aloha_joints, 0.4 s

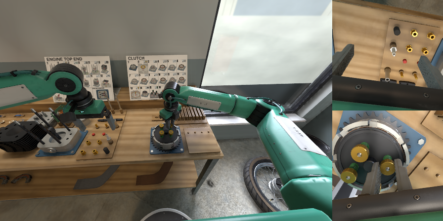R joints 81 26 -80 103 -96 97 36, 546 -56 89, 0 0 -100, 64 -77 0, 24. L joints 113 58 -99 125 106 -92 65, 452 250 201, 1 0 -100, 2 100 0, 110. Torso joints 554. Base. Camera 139 -5 546, 76 -5 -65, -7 -100 0
[1.973, 1.018, -1.723, 2.186, 1.842, -1.601, 1.140, 1.00, 1.420, 0.455, -1.403, 1.801, -1.683, 1.699, 0.630, 0.21, 0.554, 0.000, 0.000, 0.000]

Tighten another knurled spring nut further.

[1.973, 1.018, -1.722, 2.187, 1.842, -1.601, 1.141, 1.00, 1.389, 0.451, -1.366, 1.805, -1.708, 1.729, 1.538, 0.09, 0.554, 0.000, 0.000, 0.000]
